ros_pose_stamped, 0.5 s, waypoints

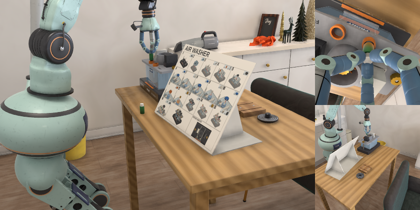R 408 223 206, 1 -4 -100, 11 99 -4, 7, tips 0 -12 145, 11 6 146, -9 5 146. Base. Camera -34 -1283 496, 28 90 -34, 95 -31 -4
pose: {position: {x: 0.4082, y: 0.2231, z: 0.2060}, orientation: {x: 0.053, y: 0.998, z: -0.020, w: 0.007}}
gripper: {position: 0.0073}
thumb: {thumb_x: 0.0000, thumb_y: -0.0116, thumb_z: 0.1453}
index: {index_x: 0.0111, index_y: 0.0055, index_z: 0.1459}
middle: {middle_x: -0.0095, middle_y: 0.0054, middle_z: 0.1458}
base: {forward: 0.0000, left: 0.0000, turn_left: 0.000}

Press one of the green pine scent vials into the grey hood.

pose: {position: {x: 0.4081, y: 0.2234, z: 0.1931}, orientation: {x: 0.053, y: 0.998, z: -0.017, w: 0.005}}
gripper: {position: 0.0102}
thumb: {thumb_x: 0.0000, thumb_y: 0.0076, thumb_z: 0.1335}
index: {index_x: -0.0128, index_y: -0.0075, index_z: 0.1279}
middle: {middle_x: 0.0137, middle_y: -0.0098, middle_z: 0.1277}
